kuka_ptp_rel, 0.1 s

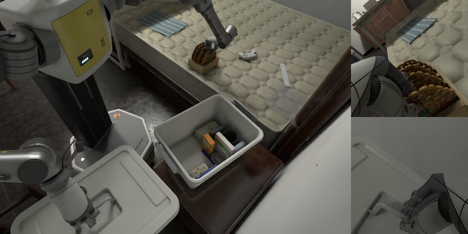R joints 76 110 -98 134 -135 54 -91, 413 -457 349, 0 0 -100, 89 -45 0, 3, tips 17 40 134, 26 58 136, 7 59 135, -11 47 60. L joints 58 66 -116 57 104 -73 157, 418 744 133, -7 3 -100, 91 -41 -8, 6, tips 16 -36 135, 26 -60 135, 7 -58 135, -11 -47 60. Torso joints 620. Base. Camera 689 -494 993, -24 56 -79, 91 41 1

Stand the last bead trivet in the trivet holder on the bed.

R: PTP_REL {A1 -0.05, A2 -0.07, A3 -0.04, A4 0.00, A5 -0.13, A6 0.00, A7 0.12}
R: GRIP(0.0)
L: PTP_REL {A1 0.61, A2 1.95, A3 -0.38, A4 2.75, A5 -0.23, A6 1.99, A7 0.69}
L: GRIP(11.8)
L: SET_thumb({thumb_x -0.1, thumb_y 1.9, thumb_z 0.0})
L: SET_index({index_x 0.0, index_y -2.2, index_z 0.0})
L: SET_middle({middle_x 0.0, middle_y -2.8, middle_z 0.3})
